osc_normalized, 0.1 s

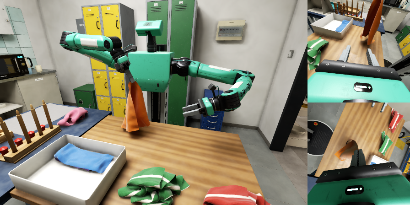R 492 21 333, 6 49 -87, 78 51 35, 2. L 530 312 206, 13 -93 -34, -99 -14 -1, 52. Base. Camera 1189 341 516, -89 -26 -38, -28 96 0

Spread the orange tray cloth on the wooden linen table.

[0.023, 0.022, 0.053, 0.036, 0.021, -0.066, 0.90, 0.000, 0.000, 0.000, 0.000, 0.000, 0.000, 0.06, 0.000, 0.000, 0.000]
